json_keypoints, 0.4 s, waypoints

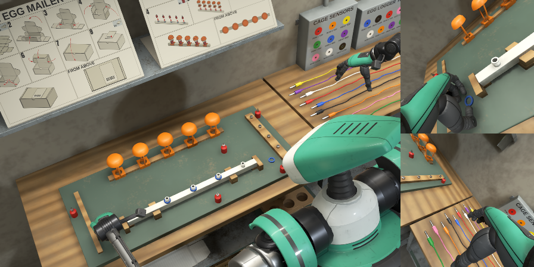R 496 -420 182, 1 1 -100, 93 38 1, 96, tips 15 -12 123, 21 106 124, 4 106 125, -13 107 122, -28 104 102. L 508 539 20, -1 1 -100, -100 6 1, 15, tips 17 -26 106, 17 -68 107, 6 -44 74, -10 -40 66, -21 -39 59. Base. Camera -400 635 1306, 63 -31 -71, -51 -86 -9
{"right": {"points": [494.9, -420.4, 302.4, 442.3, -441.5, 181.8, 549.7, -397.7, 183.1], "thumb": [15.0, -12.1, 123.0], "index": [21.1, 105.7, 124.2], "middle": [4.0, 106.4, 125.3], "ring": [-12.5, 106.7, 121.6], "little": [-28.2, 104.4, 102.2]}, "left": {"points": [509.2, 538.5, 140.4, 490.8, 540.5, 20.6, 525.6, 538.5, 20.3], "thumb": [16.8, -25.9, 106.2], "index": [17.2, -68.1, 107.2], "middle": [6.3, -43.6, 73.5], "ring": [-9.9, -40.3, 65.5], "little": [-21.1, -38.9, 58.9]}, "base": [0.0, 0.0, 0.000]}

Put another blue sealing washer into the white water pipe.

{"right": {"points": [494.8, -420.7, 302.5, 442.2, -441.7, 181.9, 549.6, -397.9, 183.1], "thumb": [14.9, -12.0, 123.1], "index": [21.1, 105.6, 124.2], "ring": [-12.6, 106.7, 121.6], "little": [-28.2, 104.3, 102.2]}, "left": {"points": [509.2, 538.4, 135.0, 490.5, 540.5, 15.2, 526.3, 538.5, 14.9], "thumb": [16.8, -24.9, 106.2], "index": [17.2, -68.1, 108.2], "middle": [6.3, -43.6, 74.5], "ring": [-9.9, -40.3, 66.5], "little": [-21.1, -38.9, 59.9]}}
